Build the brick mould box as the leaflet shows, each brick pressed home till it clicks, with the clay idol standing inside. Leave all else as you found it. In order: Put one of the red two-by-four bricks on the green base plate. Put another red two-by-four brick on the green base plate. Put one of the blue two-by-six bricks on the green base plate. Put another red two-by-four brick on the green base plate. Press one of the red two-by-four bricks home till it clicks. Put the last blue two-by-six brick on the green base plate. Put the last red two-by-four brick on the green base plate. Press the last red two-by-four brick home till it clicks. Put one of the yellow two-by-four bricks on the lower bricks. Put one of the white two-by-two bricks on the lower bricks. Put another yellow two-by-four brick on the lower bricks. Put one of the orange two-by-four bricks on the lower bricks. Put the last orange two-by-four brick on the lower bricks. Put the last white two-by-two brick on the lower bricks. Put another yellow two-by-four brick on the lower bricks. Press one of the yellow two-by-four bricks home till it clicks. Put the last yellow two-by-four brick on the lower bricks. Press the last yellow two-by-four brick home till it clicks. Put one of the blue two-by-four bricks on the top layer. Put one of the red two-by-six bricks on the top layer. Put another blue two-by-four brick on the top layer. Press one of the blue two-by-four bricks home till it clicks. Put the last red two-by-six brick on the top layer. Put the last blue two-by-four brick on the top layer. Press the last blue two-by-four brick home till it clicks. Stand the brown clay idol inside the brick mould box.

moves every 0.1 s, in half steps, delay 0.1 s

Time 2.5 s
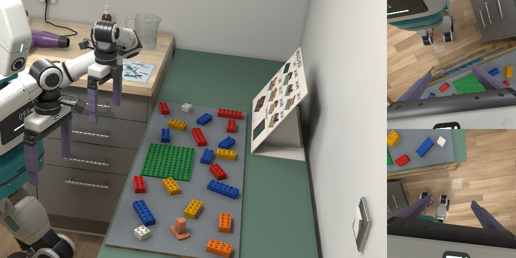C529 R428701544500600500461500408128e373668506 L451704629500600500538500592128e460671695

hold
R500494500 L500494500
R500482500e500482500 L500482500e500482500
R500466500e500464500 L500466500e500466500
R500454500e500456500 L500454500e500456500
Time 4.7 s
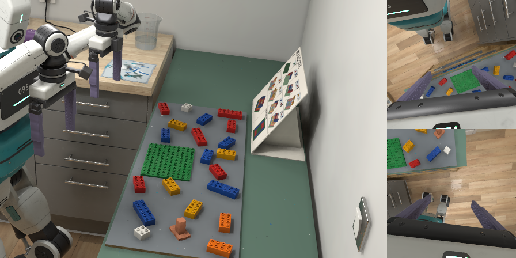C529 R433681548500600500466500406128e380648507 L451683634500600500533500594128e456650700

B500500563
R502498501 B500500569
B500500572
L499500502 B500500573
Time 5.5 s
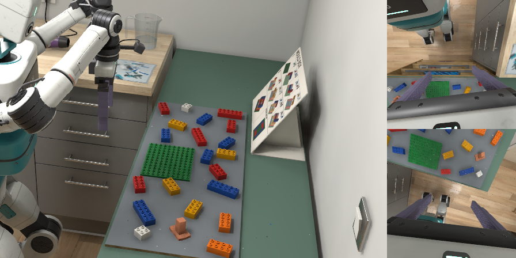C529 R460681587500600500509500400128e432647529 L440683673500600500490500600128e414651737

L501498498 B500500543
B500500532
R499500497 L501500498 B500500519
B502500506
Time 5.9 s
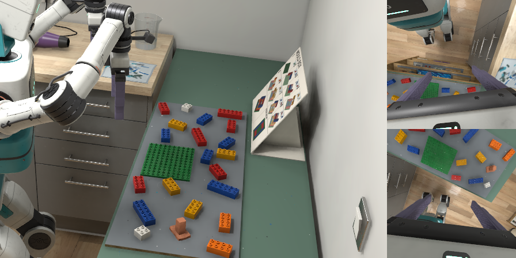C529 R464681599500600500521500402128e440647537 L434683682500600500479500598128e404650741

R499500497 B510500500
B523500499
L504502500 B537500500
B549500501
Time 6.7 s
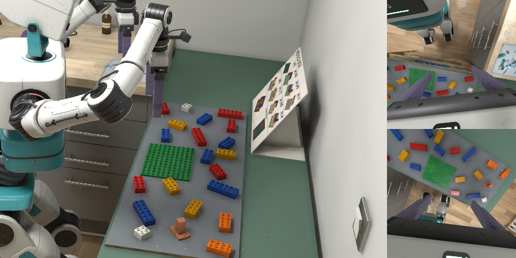C529 R492681606500600500522500402128e469648543 L461683689500600500478500598128e430650748

B544500500
B532500501
B518500501
B506500497
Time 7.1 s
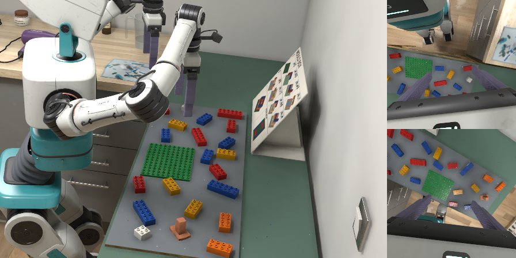C529 R512681611500600500522500402128e489648548 L481684693499600500478500597128e450650752

B499500485
B498500469
B500500453
R502502496 L504500497 B501500442
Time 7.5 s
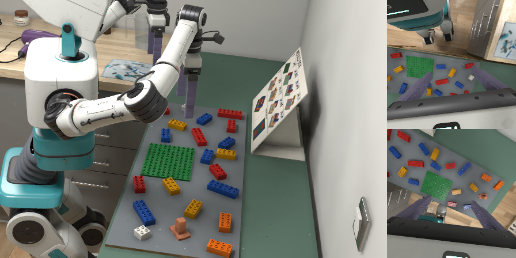C529 R511681606500600500518500402128e486647545 L484683690500600500482500598128e456650751

B501500438
B500500440
B500500448
L499500502 B500500462
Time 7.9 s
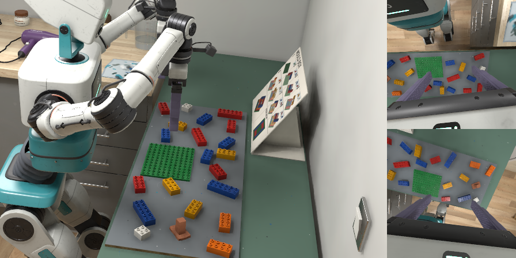C529 R503681587500600500499500400128e467648531 L493683674500600500501500600128e476650739

B501500479
hold
R501500503 L501500503
hold
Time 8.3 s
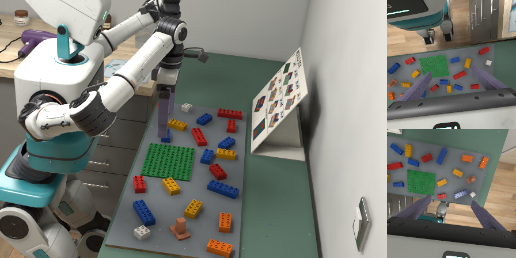C529 R499681580500600500491500400128e459648527 L495683668500600500508500600128e484650733

hold
R500500500
hold
hold
R511520510500506500460e496492503 L500514509500492500500e490498515
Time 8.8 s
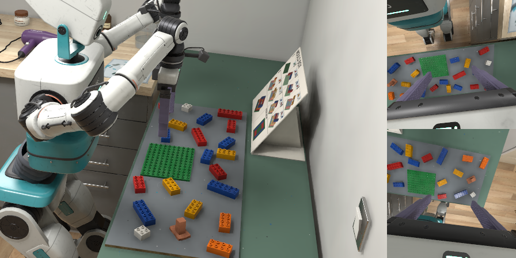C529 R500681580500600500492500400128e459648527 L495683668500600500508500600128e483650734

R523542521500516500460e495482509 L500530518500482500460e478496529
R537552537500524500460e503476524 L500534527500474500460e472496537
R549552545500532500500e522482536 L500532531500468500460e466494541
R556552549501536498500e535494541 L500530536500466500500e460490542
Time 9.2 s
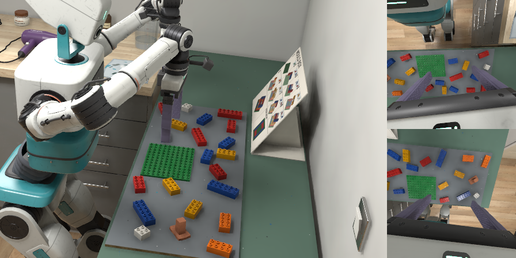C529 R504688585500600500481500402128e459644530 L495688672500600500496500600128e479650739

R557552552501538498460 L500528536500464500460e464498540
R556550553501538498460 L500526536500464500460e473510535
R557550554501536498475 L500526538500464500460e476516533
R558552553501536498500 L500524538500464500500
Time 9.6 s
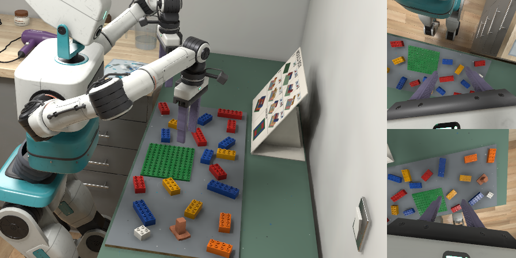C529 R516700596499600500454499411052e468644541 L495695680500600500469500595086e472650748

R557554552501538498500 L500524536500464500500
R557556552501538498500 L500524536500464500500
R557558554501536498500 L500524536500464500500
R556564553501536498500 L499524538500464500500
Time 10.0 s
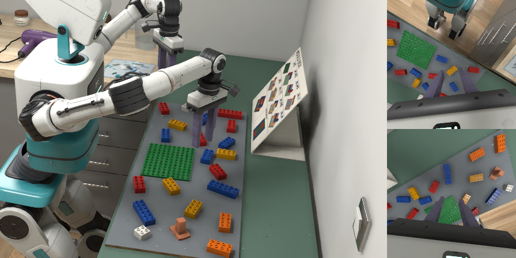C529 R529712608499600500431499428048e478648554 L495700688500600500444500583048e467654755

R555572551501536498500 L499526538500464500500
R550578544501532498500 L500526536500464500500
R540578536501526498500 L501526537500464500500
R525564522501516498500 L500524536500464500500e473518522
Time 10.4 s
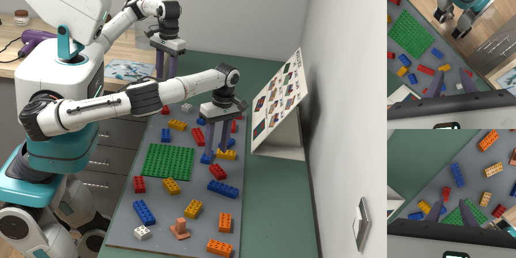C529 R541727619499600500414499448048e486657568 L495706696500600500423500564048e462660761

R511548510499508497500 L499526538502464501500e471516521
R504526505 L500526536502464501500
L500528536500464500500
R500500500 L499530538500464500500
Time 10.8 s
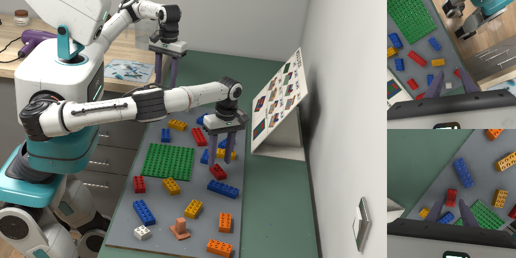C529 R544738622500600499410500456048e488663573 L495712704500600500408500540048e456664766

L499530538501464498500
L500532536500464500500
L500534536500464500500
L501538537502464501500
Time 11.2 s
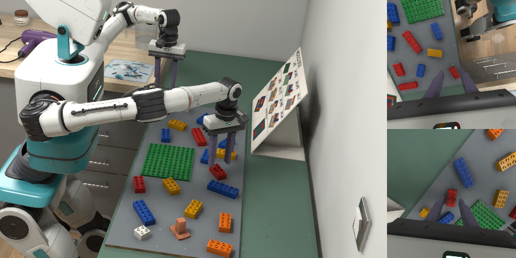C529 R544738622500600500410500456048e488663572 L494719712500600499401500512048e450671770

L500544536502464501500
L500550536500466500500
L499554533501470498500
L500552522501478498500
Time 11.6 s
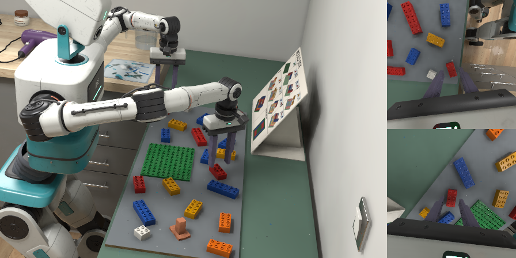C529 R544738622500600500410500456048e488663572 L494729720500600500401500485048e443678773

L501544512500488500500
L500524504
hold
hold
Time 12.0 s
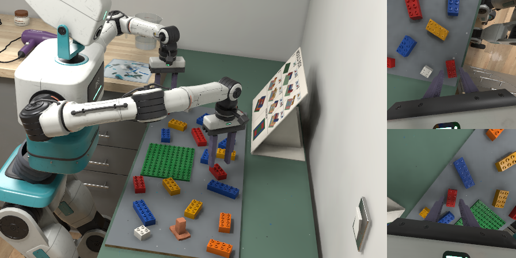C529 R544738622500600500410500456048e488663572 L494738724500600500403500474048e440682774

hold
R500526500
R500550500502500501495
R501544498
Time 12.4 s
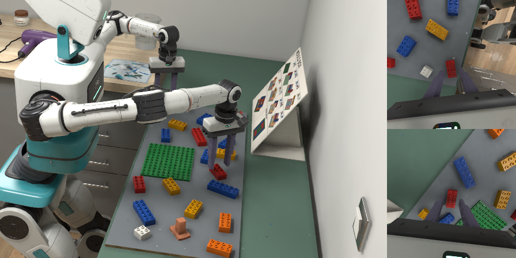C529 R544742622500600500410500455048e488664572 L494738724500600500403500474048e440682774

R500524500
R499510502
hold
hold
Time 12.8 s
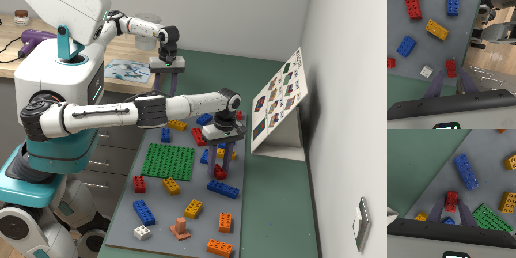C529 R544747622500600500410500456043e489668572 L494738724500600500403500474048e440682774

R500500500500500500460
R500500500500500500460
R500500500500500500490
R500500500500500500490
R500500500500500500490
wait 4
R496478503500496500500
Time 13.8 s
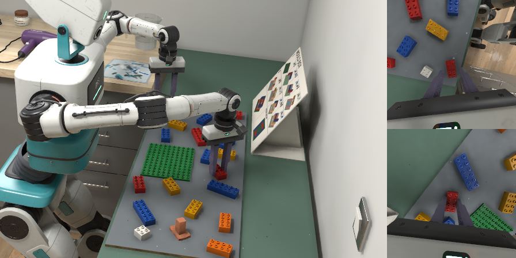C529 R544747622500600500410500456030e489668572 L494738724500600500403500474048e440682774

R489458508500490500500
R479456519500480500500
R468464526500472500500
R466470532500468500500
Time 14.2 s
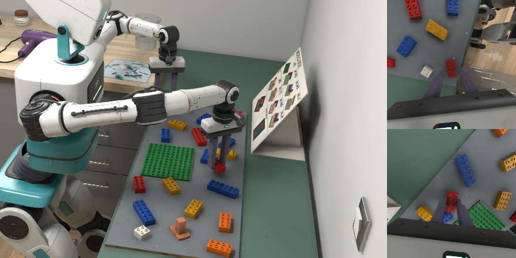C529 R542740624500600500414500448030e488664571 L494738724500600500403500474048e440682774

R464478531500466500500
R464484531499466502500
R464488531499466502500
R463492533500466500500
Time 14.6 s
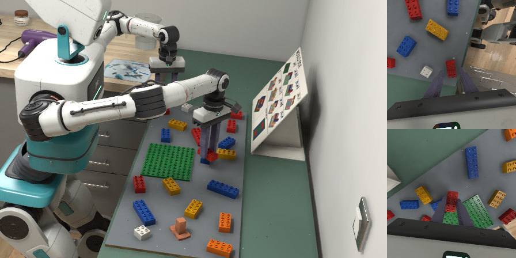C529 R534735631500600500430500428030e487660572 L494738724500600500403500474048e440682774

R463494533500466500500
R464496531502466501500
R466498532502466501500
R466502532500466500500
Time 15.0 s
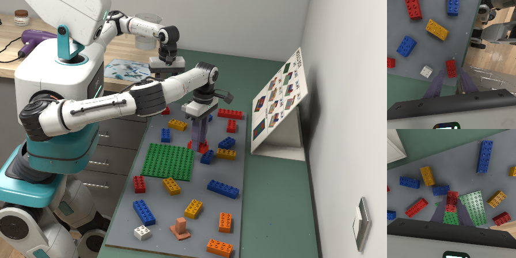C529 R525733638500600500452500412030e487659574 L494738724500600500403500474048e440682774

R463506533499466502500e500496518
R463510533499466502500
R465518529500468500500 L500502500
R469530525502474501500
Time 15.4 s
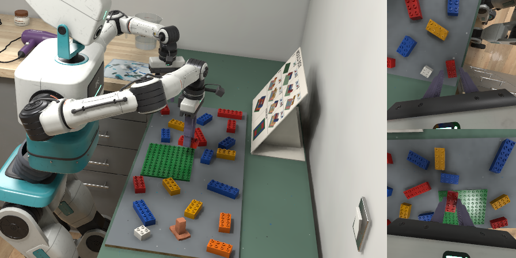C529 R518734645500600500476500403030e487659577 L494738724500600500403500474048e440681774

R478538520502480501500
R488532510500488500500
R496518503
R500508500
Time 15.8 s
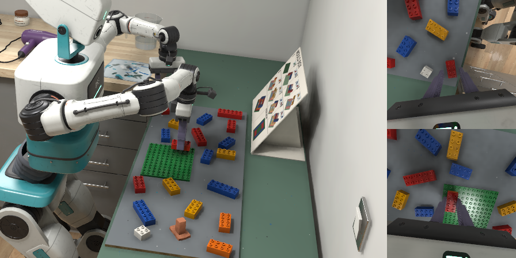C529 R513741649500600500492500400030e488662579 L494738724500600500403500474048e440681774

R500504500
hold
hold
R500500500
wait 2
R502508501
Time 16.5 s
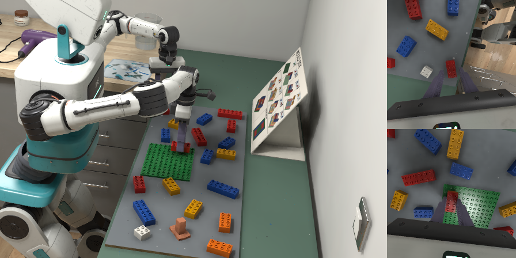C529 R513743649500600500492500400030e488663579 L494738724500600500403500474048e440681774

R502514501500502500500
R502510501
hold
R502502501
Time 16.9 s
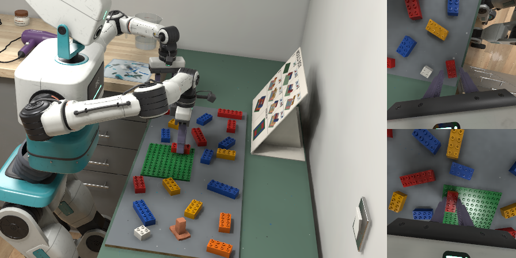C529 R513744649500600500491500400030e488664580 L494738724500600500403500474048e440681774

R501502503
R499502502
R498504499
hold
R501504498
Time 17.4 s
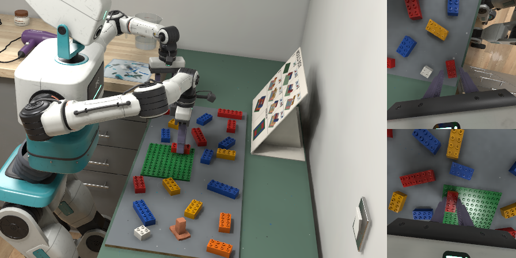C529 R513744649500600500491500400030e488664580 L494738724500600500403500474048e440681774

hold
R503504499
R502506501
R500508500
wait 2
R500514500
R500520500
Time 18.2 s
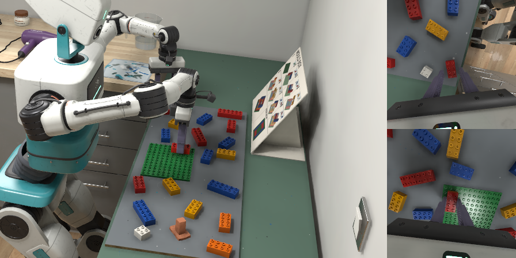C529 R513744649500600500491500400030e489664580 L494738724500600500403500474048e440681774

R500526500
R500530500
R500526500
hold
hold
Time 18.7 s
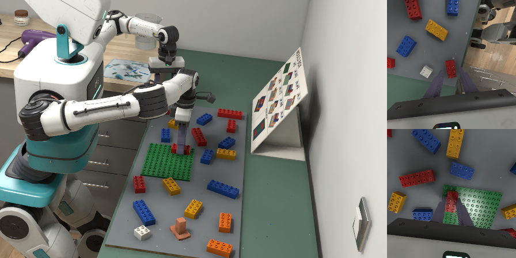C529 R513745649500600500491500400030e489664580 L494738724500600500403500474048e440681774

R500514500 L502528501
R500504500500500500511 L504550502500500500495
R500500500 L502542501
L500524500
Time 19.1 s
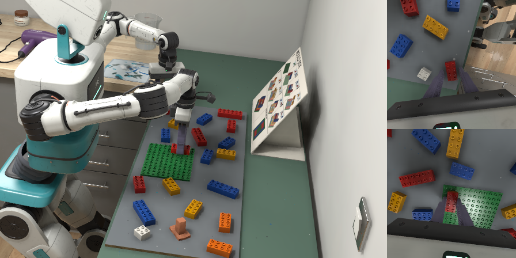C529 R513745649500600500491500400030e489664579 L495745724500600500403500474048e439683774

L500510500
hold
hold
L500500500500500500460
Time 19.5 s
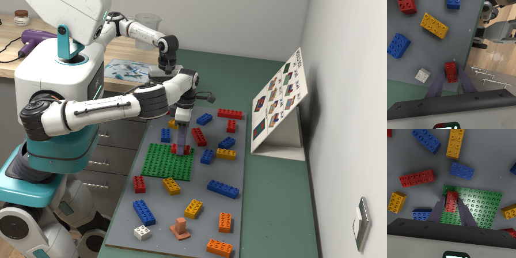C529 R513745649500600500491500400041e489664579 L495747724500600500403500474043e439683774

L500500500500500500460
L500502500500500500490
L500502500500500500490
L500500500500500500490
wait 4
R505478496500502500507 L499482488500494500500
R510456485 L499464475500488500500
